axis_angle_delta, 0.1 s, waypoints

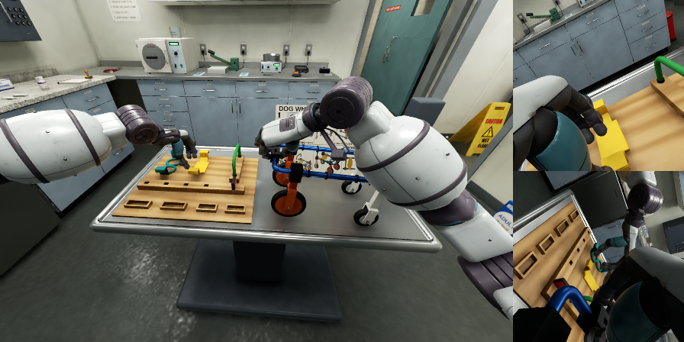R 767 -26 213, 57 4 -82, 3 100 7, 20, tips 23 38 153, 31 78 155, 6 78 154. L 882 306 105, 12 -14 -98, -99 0 -13, 41, tips 22 -27 153, 34 -89 154, 9 -89 154. Base. Head 3 36. Camera 263 5 510, 81 4 -59, 5 -100 0

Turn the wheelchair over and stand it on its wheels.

right position: -0.1 1.4 -1.5; rotation: -1.00 -0.01 -0.01 3.0; gripper: 0.4; thumb: 0.3 3.4 -1.4; index: -0.2 -2.4 -0.9; middle: 0.0 -1.2 -0.5
left position: 0.0 0.0 0.0; rotation: -0.59 -0.79 -0.14 0.1; gripper: 4.2; thumb: 0.0 -0.1 0.0; index: 0.0 0.1 0.0; middle: 0.0 0.0 0.0
base: 0.0 0.0 0.0
head: -0.2 0.1
